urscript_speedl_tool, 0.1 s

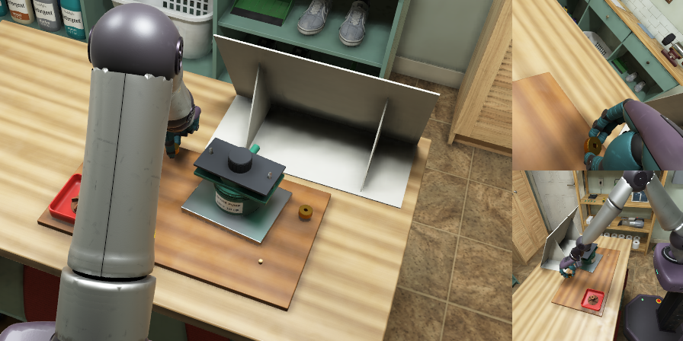R -113 904 893, 1 100 -1, -1 1 100, 19, tips 15 29 124, 23 63 125, 6 63 125, -10 40 59, -21 40 53. Base. Camera 1836, 4 73 68, 100 -6 0

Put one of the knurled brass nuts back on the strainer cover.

speedl(in_tool([-0.014, -0.027, -0.069, 0.04, -0.01, -1.29]), a=5)
rq_move(245)
set_thumb([-0.001, 0.020, 0.000])
set_index([0.000, -0.010, 0.000])
set_middle([-0.002, -0.011, 0.000])
set_ring([0.000, 0.000, 0.000])
set_little([0.000, 0.000, 0.000])
set_base([0.000, 0.000, 0.00])
